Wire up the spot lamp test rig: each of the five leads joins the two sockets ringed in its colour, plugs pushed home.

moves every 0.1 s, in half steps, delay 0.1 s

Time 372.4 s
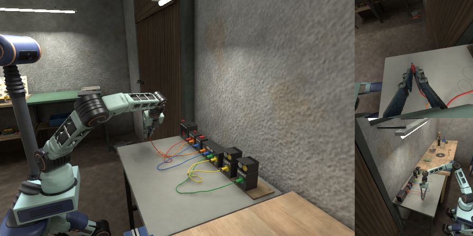C519 R457618534477581554593501537010e420551427

R554486533500572498500
R552490532502570498500
R552494534500572498500
R550500536500572498500
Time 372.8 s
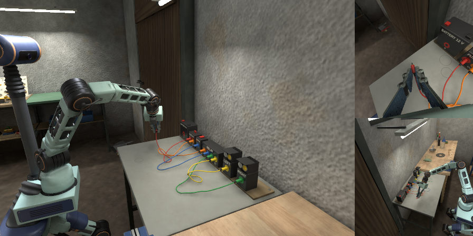C519 R469616541509581558599501484010e407538436

R548504536500570498500
R548504532500570498500e455464596
R544506532498566500500e471480590
R542508532500562498500e489494582
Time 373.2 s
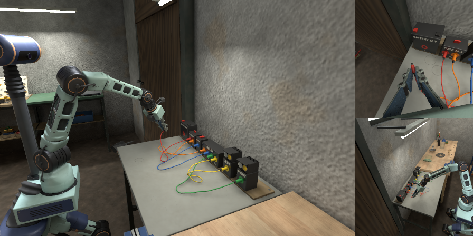C519 R479617549536581546578501437010e399531455

R544510534500560498500e503506580
R542514532500556498500e511514580
R538516526498548498500
R530514518498536498500
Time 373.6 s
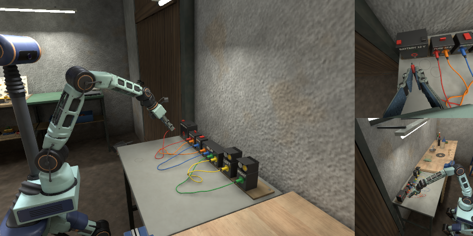C519 R488619555552581527546500411010e401533471

R522512512500518498500
R516510508500506498500
R510506504
R504502502
